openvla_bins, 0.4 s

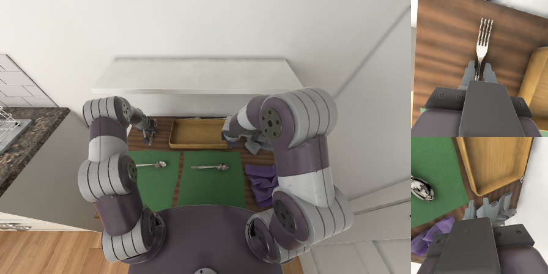R 129 17 733, 15 23 96, 1 -97 23, 18. L -313 -36 879, -2 24 97, 100 -2 2, 23. Base. Head 0 52. Camera 692, 0 -61 -79

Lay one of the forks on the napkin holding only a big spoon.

128 128 128 128 128 128 50 127 128 128 127 128 128 35 128 128 128 128 128
